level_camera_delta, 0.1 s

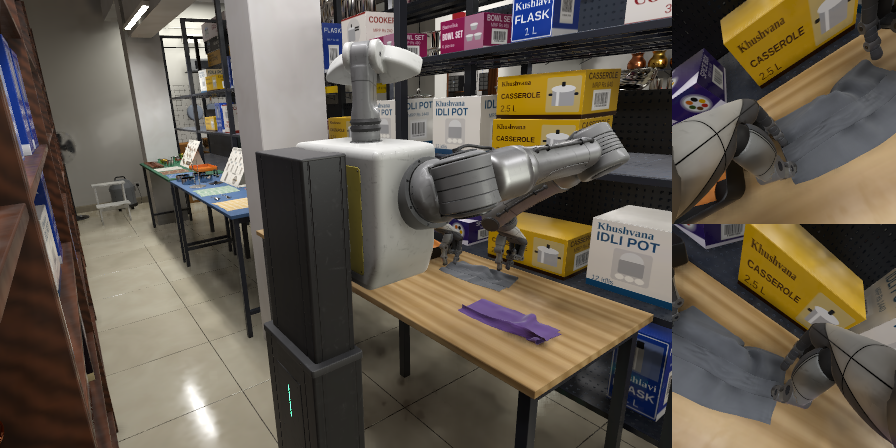R 505 537 1264, -19 98 -9, 82 21 53, 16, tips 15 28 134, 16 73 136, 7 47 80, -11 43 71. L 373 571 1412, -11 97 -20, -83 -20 -53, 16, tips 15 -28 134, 16 -73 135, 7 -47 80, -11 -43 71. Base. Camera 597, -2 28 96, 100 6 0

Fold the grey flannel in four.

R501500499t500500500i500500500m500500499r500500500 L495499496500500500501t500500500i500499500m500500500r500500500 B500500500
